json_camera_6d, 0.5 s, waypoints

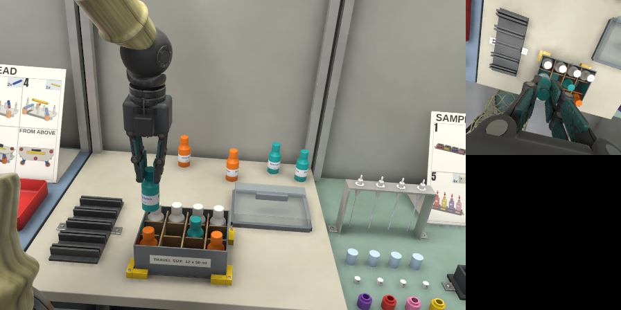R -161 27 849, -7 87 48, 100 7 1, 19. Camera 639, 7 -88 -47
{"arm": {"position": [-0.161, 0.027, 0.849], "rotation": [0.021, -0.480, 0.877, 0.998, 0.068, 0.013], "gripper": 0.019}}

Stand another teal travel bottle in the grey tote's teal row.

{"arm": {"position": [-0.159, 0.038, 0.848], "rotation": [0.020, -0.476, 0.879, 0.998, 0.065, 0.012], "gripper": 0.000}}
